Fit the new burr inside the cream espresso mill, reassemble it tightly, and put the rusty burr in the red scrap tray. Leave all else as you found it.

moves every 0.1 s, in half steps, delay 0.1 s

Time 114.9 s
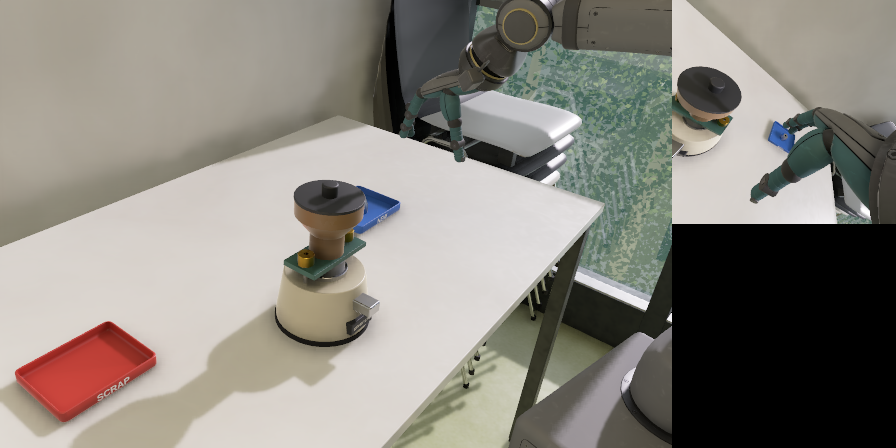C530 R537579448500600500438500578080t513490603i520589604m505590605e618532382

hold
R500500502
hold
R500500504
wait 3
B500501501
B504508510
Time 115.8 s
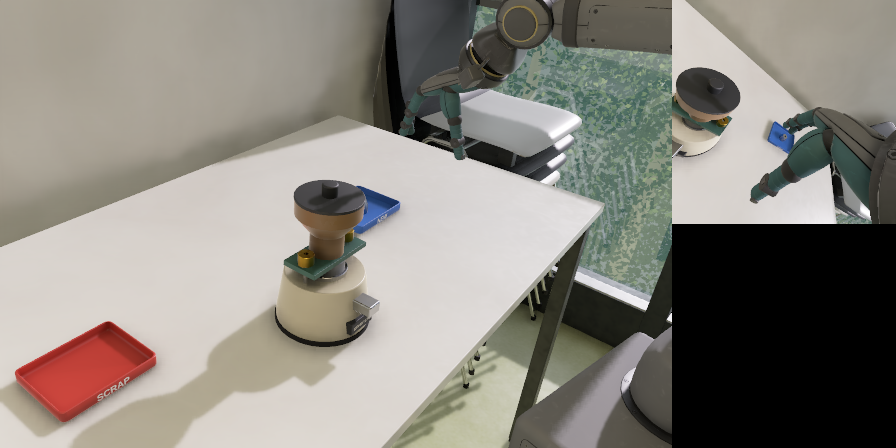C530 R536579448500600500438500578080t513490603i520589604m505590605e618532382

B510522527
B515536544
B518546555
R496500500 B520550559
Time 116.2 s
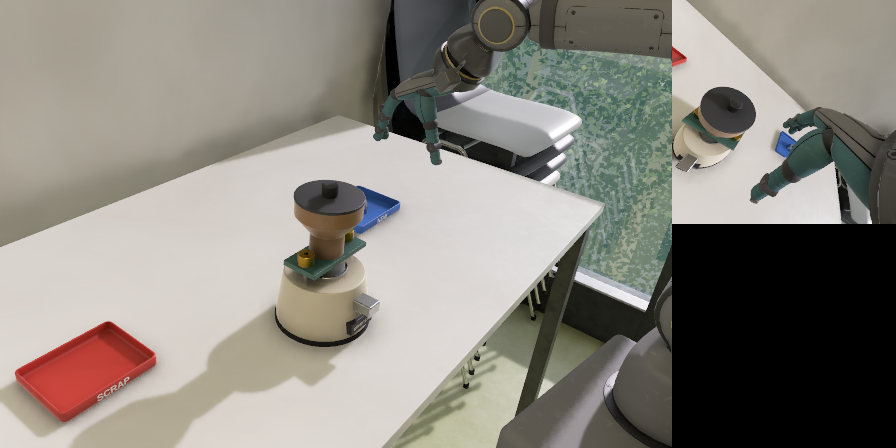C530 R519579437500600500431500572080t513490603i520589604m505590605e603532378

B519547556
B515537545
B509522529
hold
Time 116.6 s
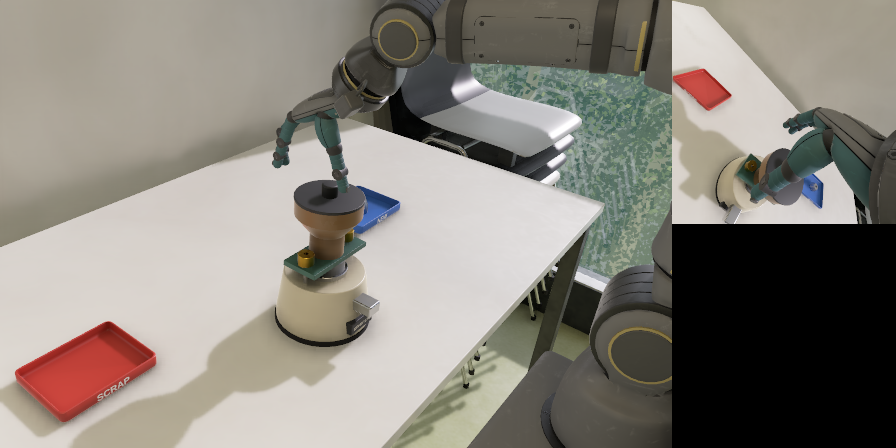C530 R494579416500600500422500562080t513490603i520589604m505590605e589532371

hold
hold
hold
hold
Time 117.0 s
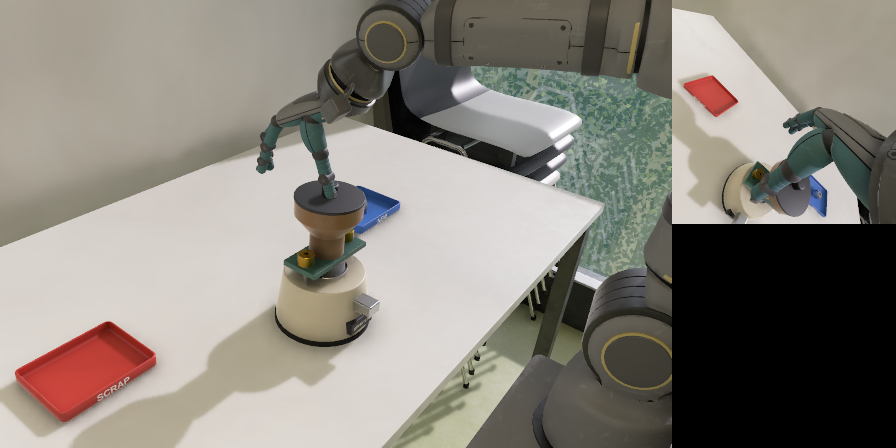C530 R492579413500600500421500561080t513490603i520589604m505590605e587532370

hold
R494500522t500501500i500496501m500498500
R491500547t500504501i500493501m500495500
R484500583496500502500t500504501
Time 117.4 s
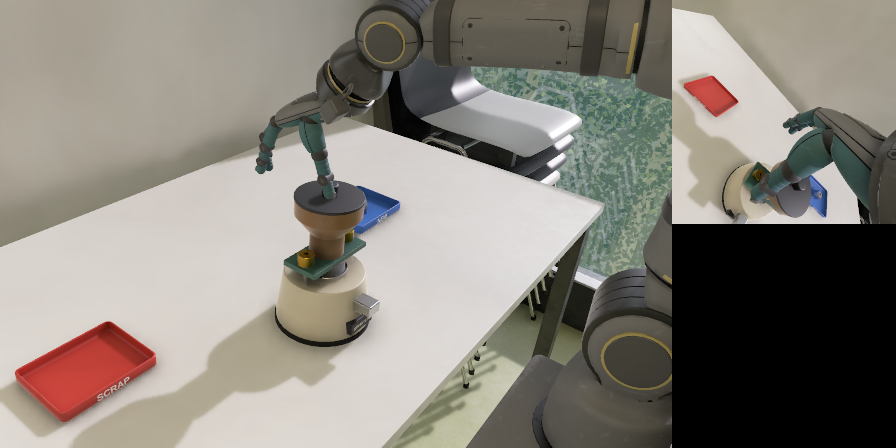C530 R491579415500600500420500561080t513490603i520587605m505589605e585532371

R486500609492500505500t500506501m500495500
R499500626485500513500t500506501m500499500
R519502630474500520500t500516502i500494501m500494500
R556502616460500531500t500503500i500498500m500498500
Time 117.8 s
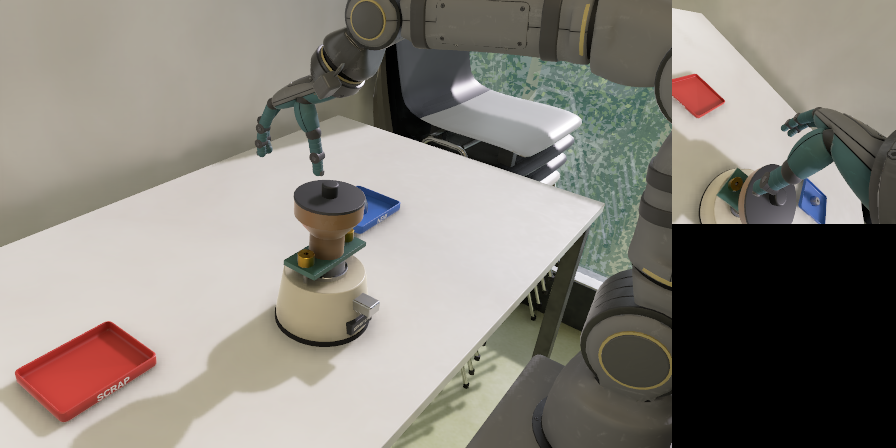C530 R490579433496600493420501561073t513497605i520582605m505584605e577532378

R587506597445500542500t500511501i500494501m500493500
R611522570432500553500t500494499i500503499m500501500
R613544550423500561500t500494499m500501500
R588576534423502563500
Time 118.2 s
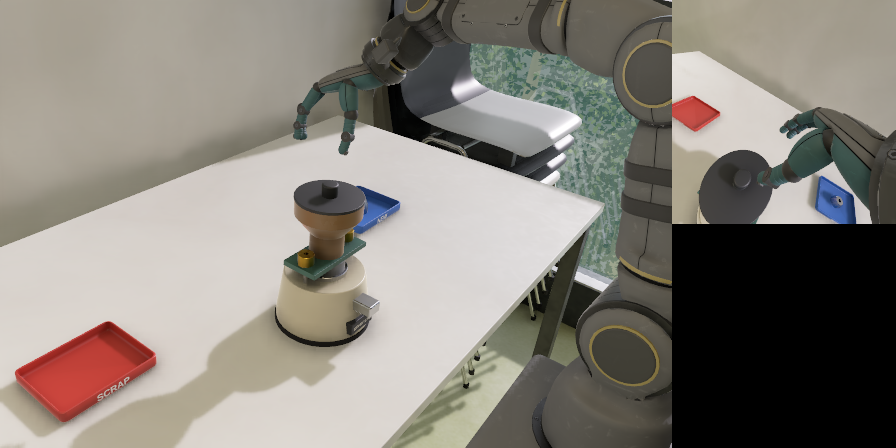C530 R504582448472587460420502560063t513503606i520579606m505580605e575533386

R556604524428502559500i500502500
R523624510438502552500
R504626500449502540500
R495600492466500528500
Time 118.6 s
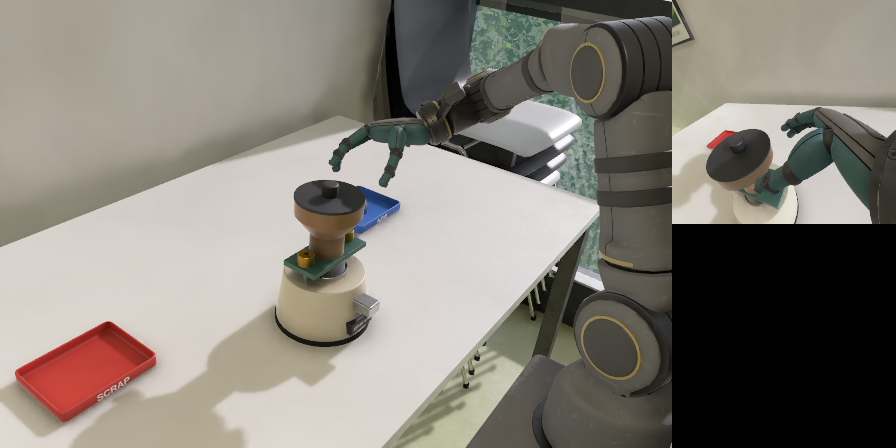C530 R513599451447549430420500560071t513497605i520582605m505581605e568541404

R491568489481500515500
R493538489
R495520492496500502500
R496510496
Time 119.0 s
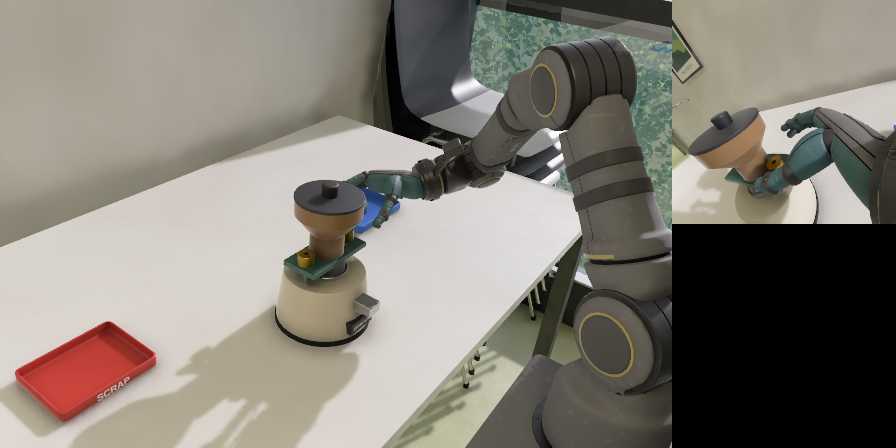C530 R512610449443535425420500560071t513497604i520582605m505581605e566546410

hold
R498502500
hold
hold
hold
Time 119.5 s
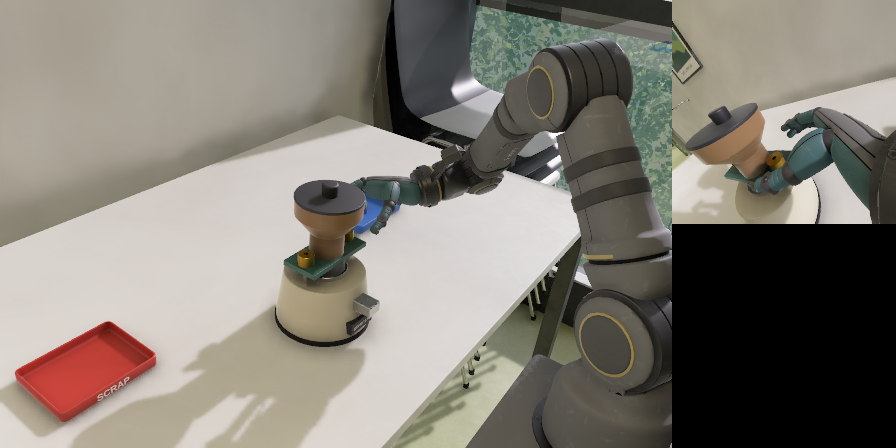C530 R512611449443534425420500560071t513497604i520582605m505581605e566546411

R500500500
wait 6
R489504485
R478510470
R467514456
R463514453t500503500i500497500m500497500
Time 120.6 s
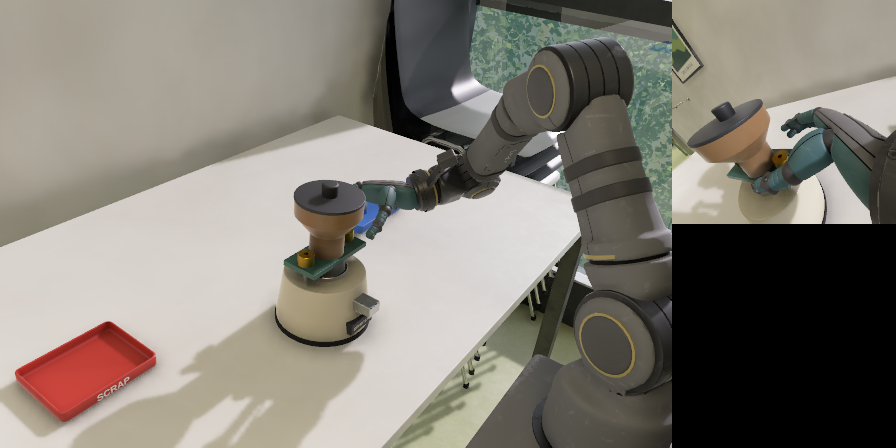C530 R508613444443534425420500561071t513497604i520582605m505581605e565545409

R463510455t500505500i500495500m500495500
R469506462t500505500
R480504474t500505500i500496500m500495500
Rt500505500i500495500m500495500
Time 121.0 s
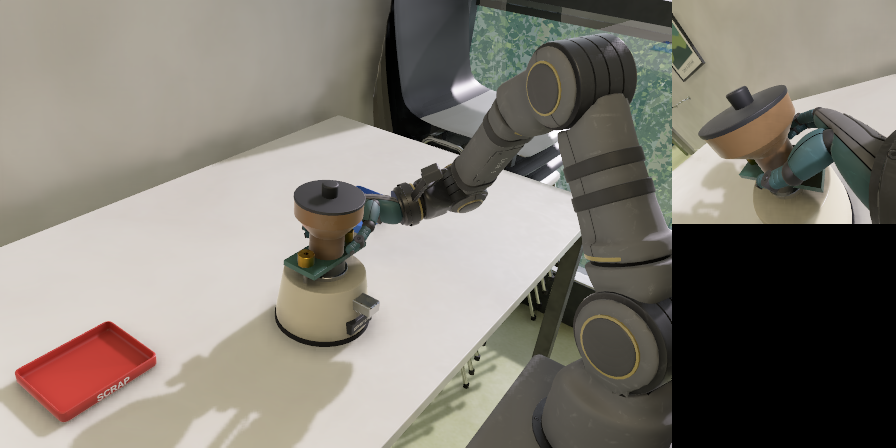C530 R503614437443534425420500560061t513502605i520577605m505577605e564544406

Rt500503500i500499500m500498500
Rt500509500i500496500m500496500
Rt500504500i500496500m500496500
Rt500504500m500495500
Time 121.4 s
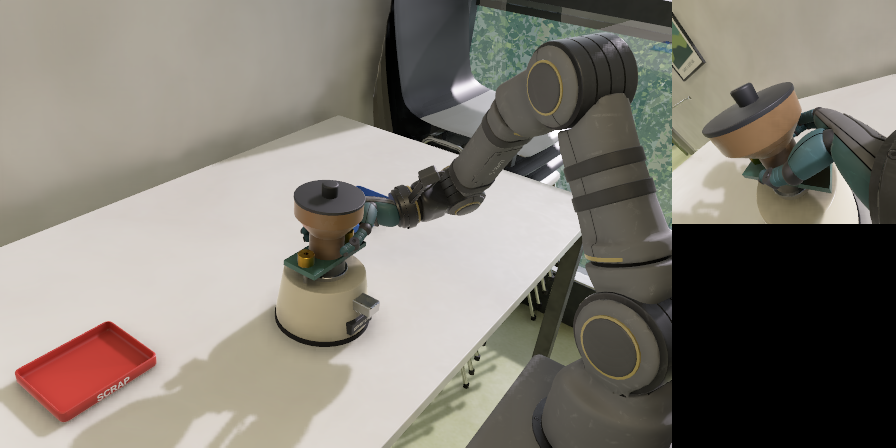C530 R503615437443534425420500560052t513508605i520574605m505573605e564544406

Rt500504500i500495500m500495500
Ri500495500m500495500
Rt500499500i500495500m501500500
Ri500495500
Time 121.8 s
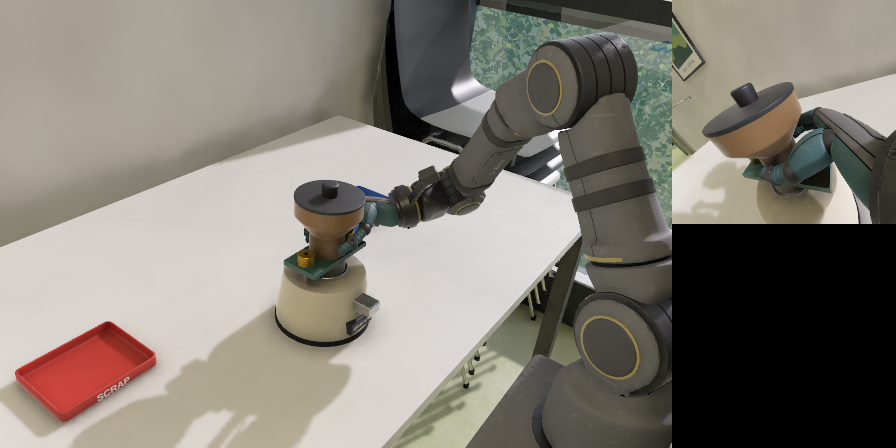C530 R503615437443534425420500560046t513510605i520568605m505569606e564544406

Rt500507499i500497500m500496499
Rt501518497i500494499m499492498
Rt501525495i499491498m499489497
R500498500t501522496
R500490500t502523496i499489499m500488498
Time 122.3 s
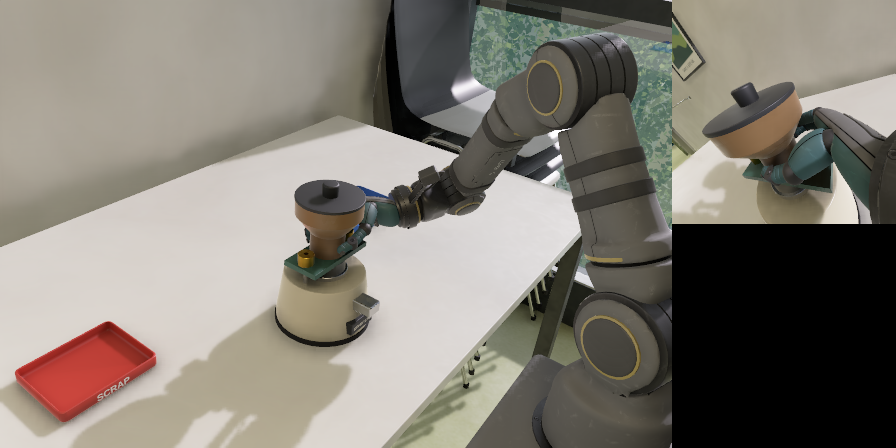C530 R503615437443534425420500560042t513512604i520566605m505568605e564544406

R500480500i499489499
R500470500
R500468500
R500468502
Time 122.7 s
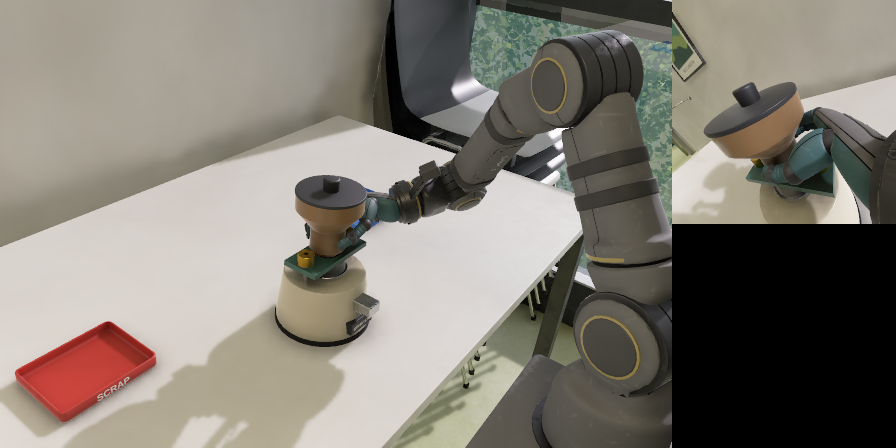C530 R503611437443534425420500560042t512512604i520566605m506568605e565542404

R500474502
R500482502
R500490500
hold
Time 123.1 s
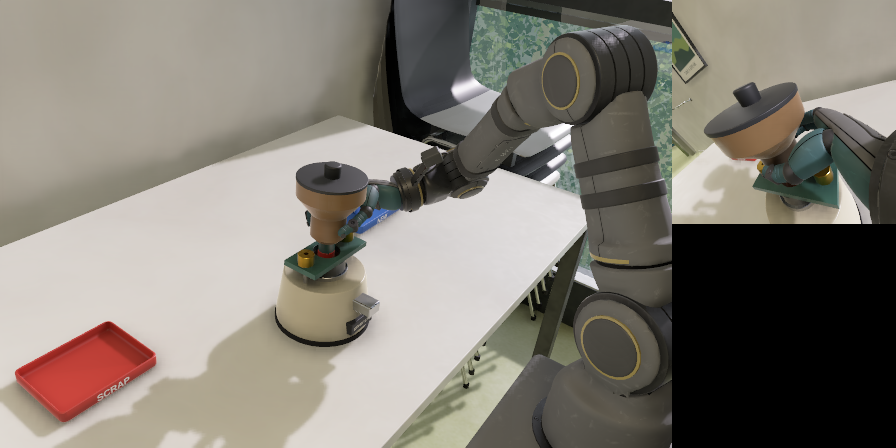C530 R503607437443534425420500560042t512512604i520566605m506568605e566541402

hold
hold
R513492513500502500500
R528486530500506500500
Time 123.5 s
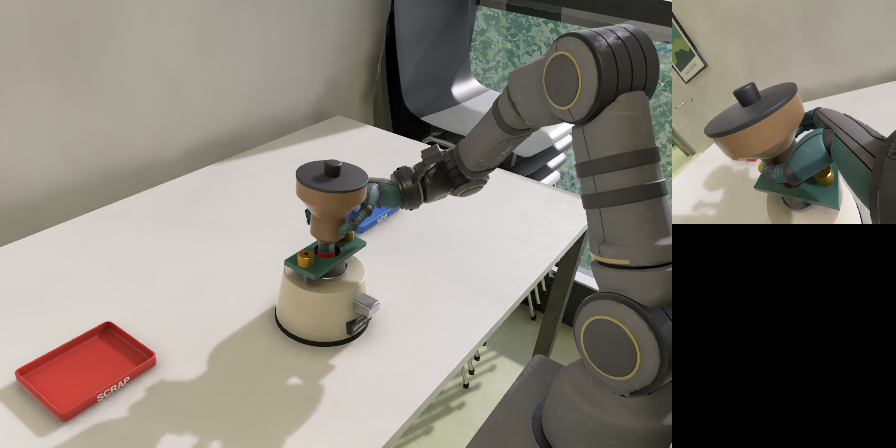C530 R503607437443534425420500561042t512512604i520566605m506568605e567540402

R550486554500508500500
R569490573500510500500
R580496586498512498500
R586498590498514498500
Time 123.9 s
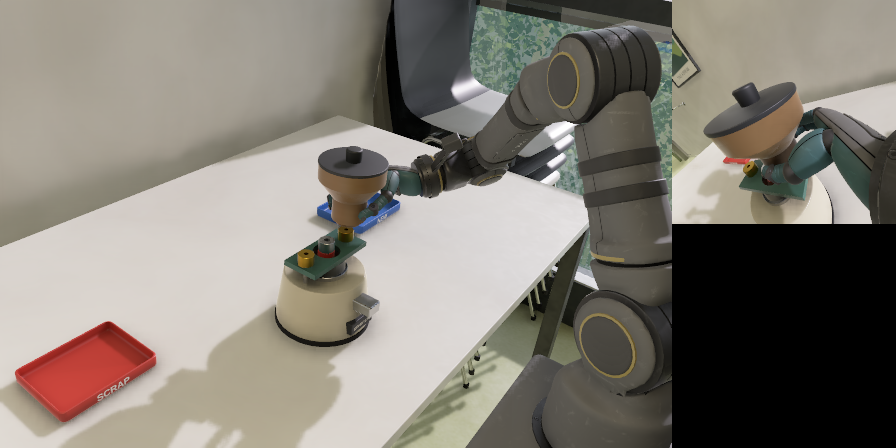C530 R514605449439534429424501565042t512512604i520566605m506568605e569542406

R588500593500514498500
R588504593500514498500
R586516590500514498500
R582530586498514500500
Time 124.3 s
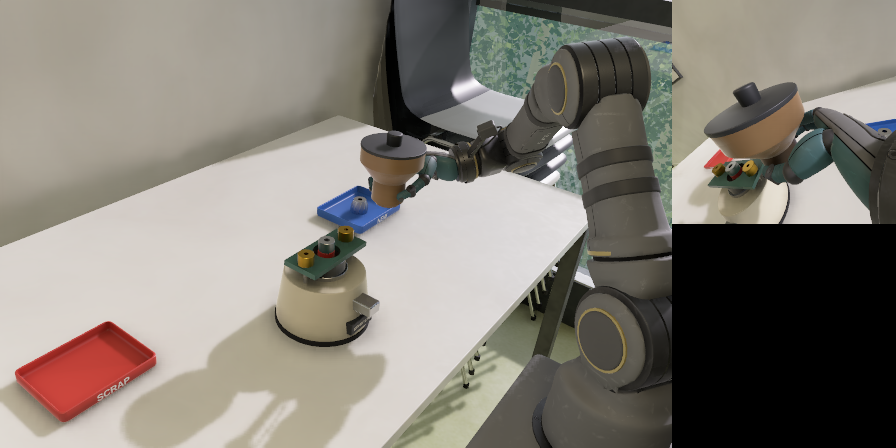C530 R527605463434535433429502571042t513512604i520566605m506568605e571546412

R576552580498516500500
R567570571498516500500e516564561
R552592556500514498500
R539606541500512498500
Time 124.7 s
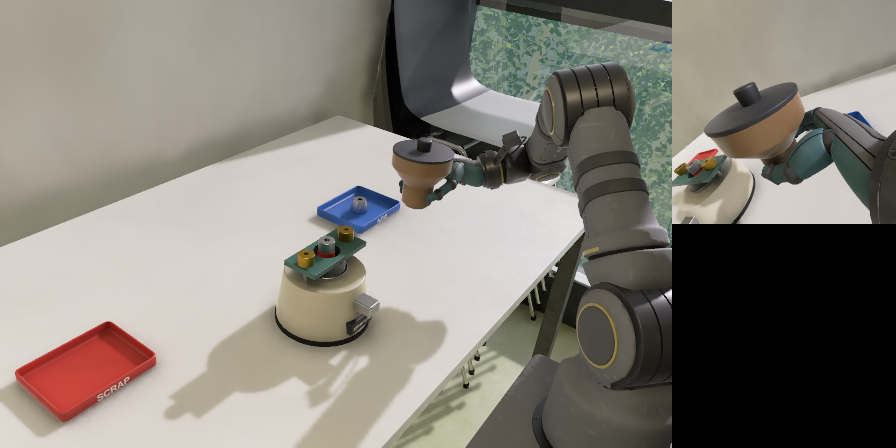C530 R540615478428534439436503577042t513512604i520566605m506568605e575555423

R526610526500512498500
R515604513500510498500
R506584504
R502564502500504500500
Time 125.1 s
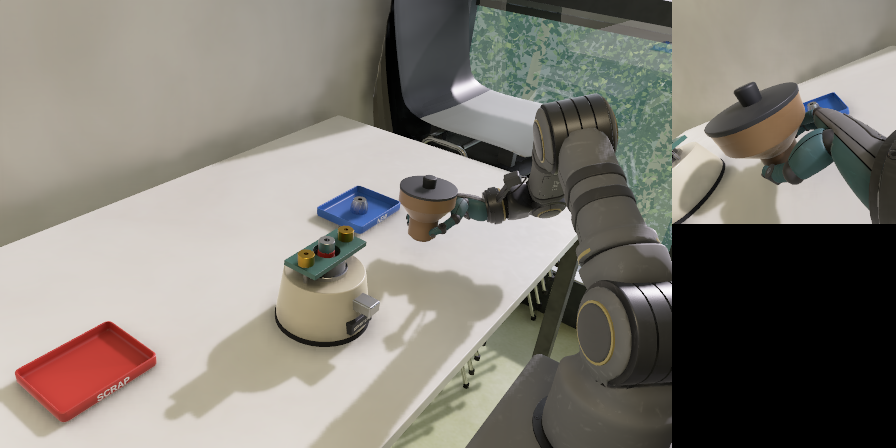C530 R545634482425535444441503581042t513512604i520566605m506568605e577568431

R500542500
R498526500t502517497i499491499m500490498
R498512500t501506500i500497500m500497500
Rt500499500i500501500m500501500
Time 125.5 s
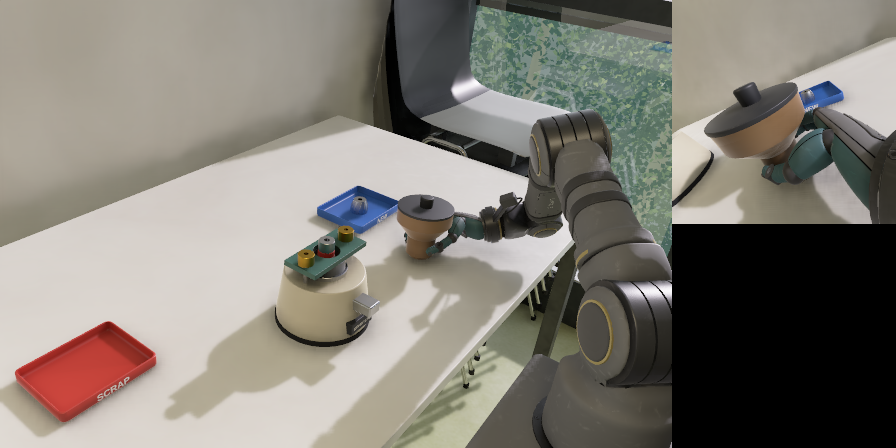C530 R545642482424535445442503581042t513512604i520566605m506568605e578573434

Rt500499500i500501500m500501500
Rt500499500i500502500m500502500
Rt500498500i500503500m500502500
Rt500494500i500506500m500506500
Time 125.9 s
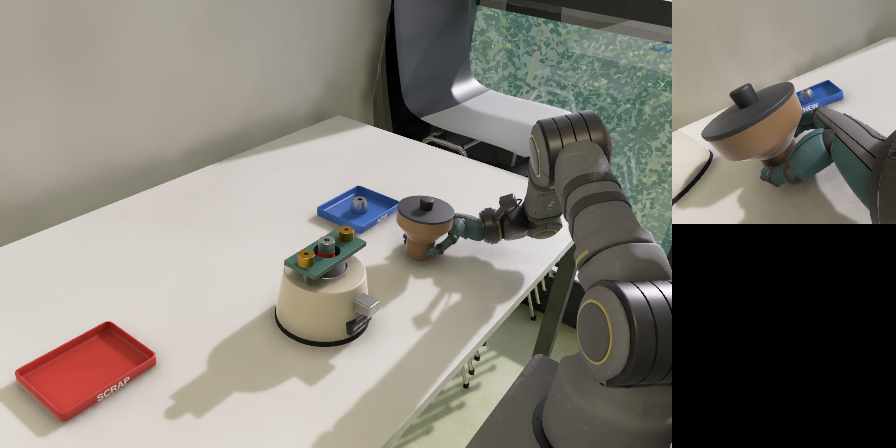C530 R545642482424535445442503581047t512509605i520569606m506570606e578574434

Rt500488500i500511500m500510500
Rt500488500i500511500m500511500
Rt500492500m500507500
hold
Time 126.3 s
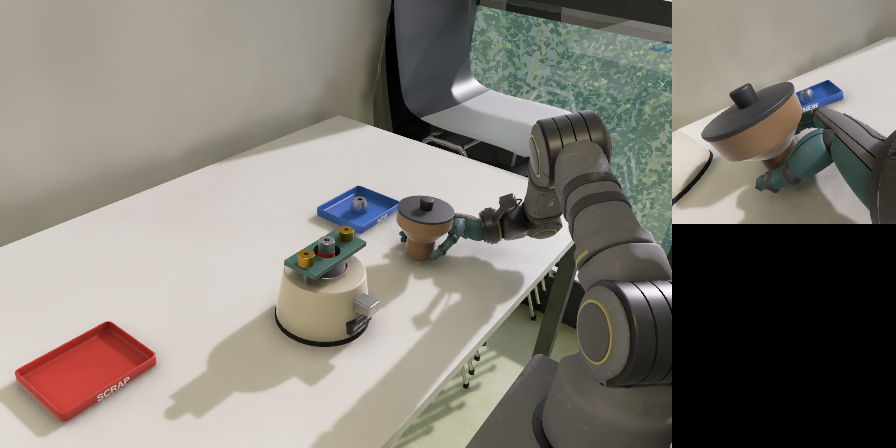C530 R545642482424535445442503581068t512498605i520579606m506580606e578574434

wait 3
R515496511
R530492522
R548488534
R553482538500500498500
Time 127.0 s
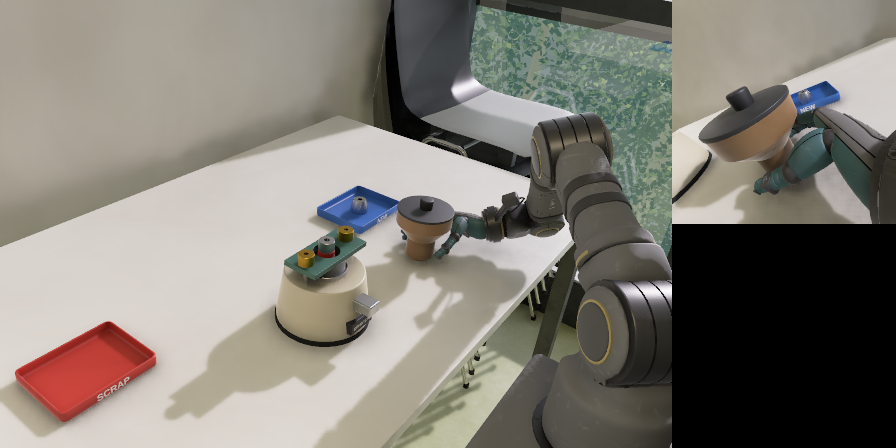C530 R548641485424535445442503581072t512497605i520581606m506581606e581576435

R554472536502504494500
R546452531507510490500e509478493
R531420520514522479500
R512388505520532467500
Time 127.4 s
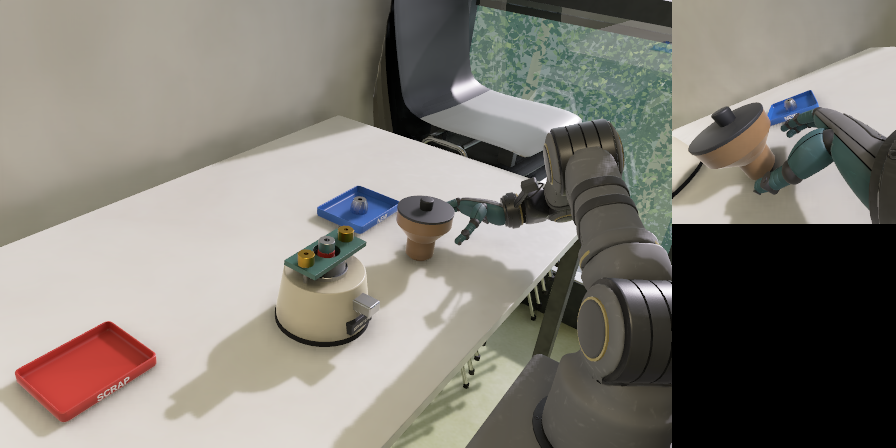C530 R556637491424538447444504583072t512497605i520581606m506581606e584576435

R493368483526546452500
R481368465524554442500
R470398448518554441500
R462432437512550443500
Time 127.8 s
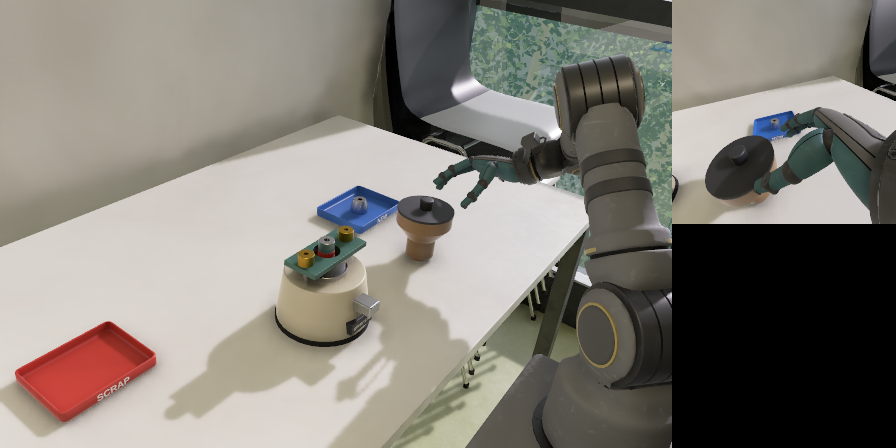C530 R556614489429567477472503596072t512497605i520581606m506581606e574542408

R459460433508546444500
R462472437506540450500t500505500i500496500m500495500
R467480452505534462500t500510500i500490500m500490500
R471488464502526472500t500511500i500489500m500489500
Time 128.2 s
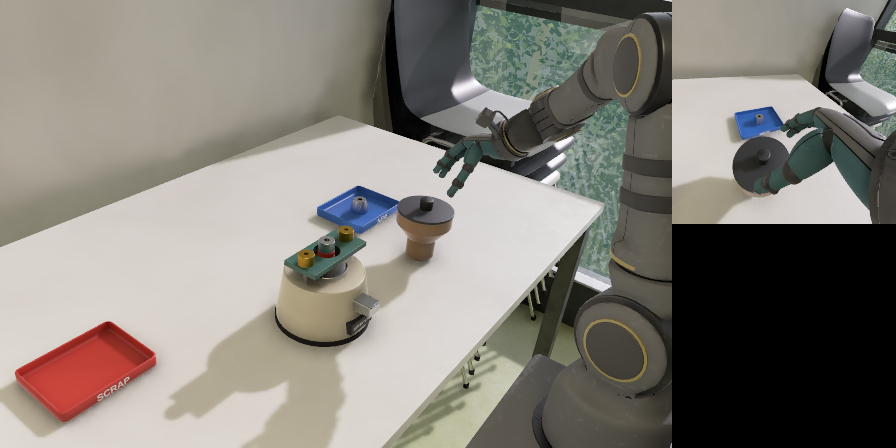C530 R550608479448586495498504600070t512497605i520581606m506581606e578533386

R470492470500522476500t500510500i500490500m500489500
R470494468498522476500t500510500i500490500m500488500
R472496468500522476500t500510500i500491500m500494500
R472498466498526474500i500495500m500494500
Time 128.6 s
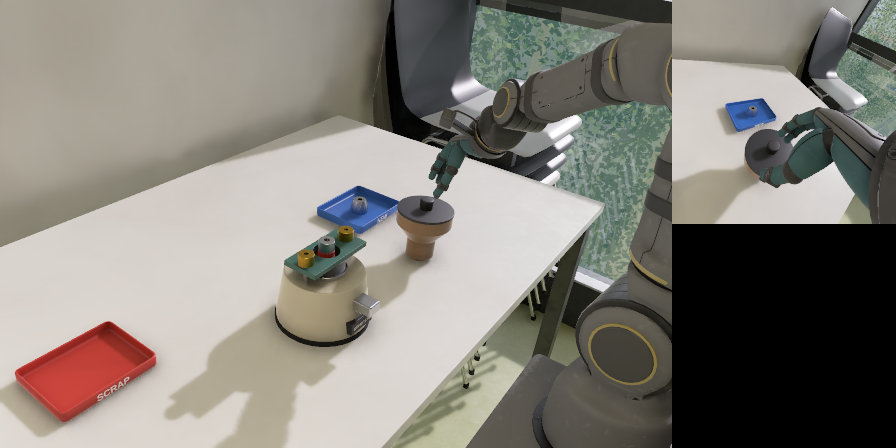C530 R545607472464593502515503599042t512511605i520566606m506565606e584531376

R455498451492540467500t500503500i500496500
R437498435489560461500t500500499m500497499
R417496422487580461500t501507498i500495499m499495498
R404496417486594467500t500501500i500500499m500499500
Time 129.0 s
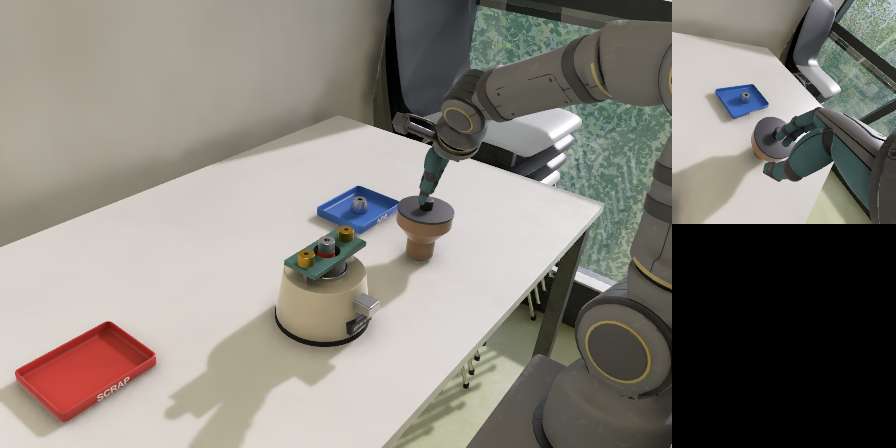C530 R537607462485599504541502591032t512516604i520561606m506561605e578532378

R392498414485606479500t500501500m500501500
R386500416487614489500
R385504422492616495500m500501500
R389506426494614498500
